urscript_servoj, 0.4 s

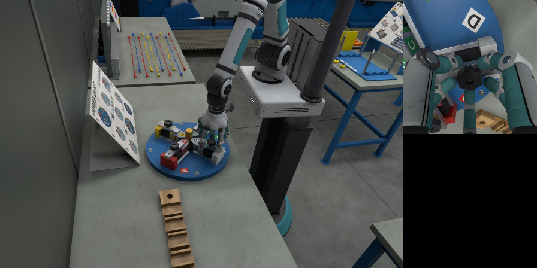R joints -41 18 131 0 30 -32, 351 255 106, 0 0 -100, 29 96 0, 43, tips 0 -30 146, 28 -8 146, 18 23 146, -17 24 146, -28 -9 146. Torso joints 748. Base. Camera 593 1102 835, -18 -76 -62, -98 16 8
servoj([-0.7150, 0.3191, 2.2949, 0.0068, 0.5253, -0.5629])
rq_move(186)
set_thumb([0.000, -0.030, 0.146])
set_index([0.028, -0.008, 0.146])
set_middle([0.018, 0.023, 0.146])
set_ring([-0.017, 0.024, 0.146])
set_little([-0.028, -0.009, 0.146])
set_torso([0.748])
set_base([0.000, 0.000, 0.0000])

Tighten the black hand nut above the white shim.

servoj([-0.7147, 0.3191, 2.2947, 0.0061, 0.5263, -0.5661])
rq_move(200)
set_thumb([0.000, -0.025, 0.146])
set_index([0.024, -0.007, 0.146])
set_middle([0.014, 0.020, 0.146])
set_ring([-0.014, 0.020, 0.146])
set_little([-0.024, -0.008, 0.146])
